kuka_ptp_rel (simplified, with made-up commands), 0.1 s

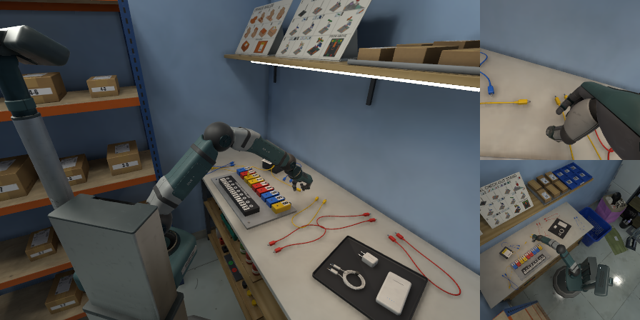R joints 43 41 85 16 34, 579 -448 87, 29 19 -94, 34 -94 -8, 16, tips 15 25 124, 15 69 126, 6 43 74. Torso joints 603. Base. Camera -438 -438 742, 86 25 -45, 26 -96 -3

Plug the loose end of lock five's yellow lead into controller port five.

PTP_REL {A1 -0.46, A2 0.89, A3 -2.41, A4 1.76, A5 -3.72}
GRIP(16.5)
